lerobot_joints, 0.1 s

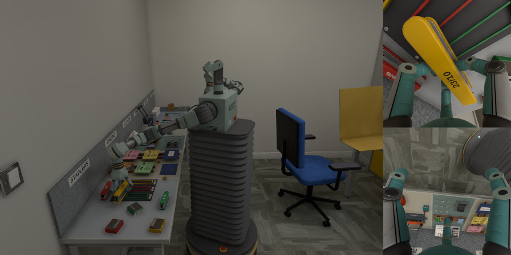R joints 108 93 -74 134 -129 153 73, 241 -422 312, 0 0 -100, 0 100 0, 142, tips 0 -82 147, 71 41 147, -71 41 147. L joints 68 10 88 86 75 114 64, 378 589 46, 0 0 -100, -96 -28 0, 14, tips 0 22 133, 8 -8 131, -8 -8 131. Torso joints 388. Base. Camera -468 1457 799, 40 -85 -33, -91 -42 -3
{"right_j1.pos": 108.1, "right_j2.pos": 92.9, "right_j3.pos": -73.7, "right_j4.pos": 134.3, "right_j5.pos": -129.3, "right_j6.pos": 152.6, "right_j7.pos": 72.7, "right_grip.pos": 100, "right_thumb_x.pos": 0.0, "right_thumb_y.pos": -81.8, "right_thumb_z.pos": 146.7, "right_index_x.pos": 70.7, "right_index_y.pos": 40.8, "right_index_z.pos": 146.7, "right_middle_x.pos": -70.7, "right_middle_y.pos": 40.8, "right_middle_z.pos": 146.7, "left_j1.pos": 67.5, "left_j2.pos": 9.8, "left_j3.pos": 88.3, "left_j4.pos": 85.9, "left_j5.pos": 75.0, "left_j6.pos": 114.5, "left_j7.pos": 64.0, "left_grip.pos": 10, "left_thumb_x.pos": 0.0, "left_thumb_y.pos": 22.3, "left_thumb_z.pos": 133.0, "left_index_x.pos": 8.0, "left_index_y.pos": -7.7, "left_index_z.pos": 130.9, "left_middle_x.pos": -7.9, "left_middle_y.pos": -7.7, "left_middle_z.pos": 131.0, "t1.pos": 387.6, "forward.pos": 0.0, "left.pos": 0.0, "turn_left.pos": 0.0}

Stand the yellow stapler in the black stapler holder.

{"right_j1.pos": 108.1, "right_j2.pos": 93.0, "right_j3.pos": -73.7, "right_j4.pos": 134.3, "right_j5.pos": -129.2, "right_j6.pos": 152.5, "right_j7.pos": 72.6, "right_grip.pos": 100, "right_thumb_x.pos": 0.0, "right_thumb_y.pos": -81.8, "right_thumb_z.pos": 146.7, "right_index_x.pos": 70.7, "right_index_y.pos": 40.8, "right_index_z.pos": 146.8, "right_middle_x.pos": -70.7, "right_middle_y.pos": 40.8, "right_middle_z.pos": 146.8, "left_j1.pos": 69.5, "left_j2.pos": 3.0, "left_j3.pos": 90.4, "left_j4.pos": 93.2, "left_j5.pos": 73.8, "left_j6.pos": 111.9, "left_j7.pos": 42.0, "left_grip.pos": 0, "left_thumb_x.pos": 0.0, "left_thumb_y.pos": 13.4, "left_thumb_z.pos": 128.3, "left_index_x.pos": 3.8, "left_index_y.pos": -1.7, "left_index_z.pos": 126.2, "left_middle_x.pos": -3.7, "left_middle_y.pos": -1.7, "left_middle_z.pos": 126.3, "t1.pos": 387.7, "forward.pos": 0.0, "left.pos": -0.1, "turn_left.pos": 0.0}
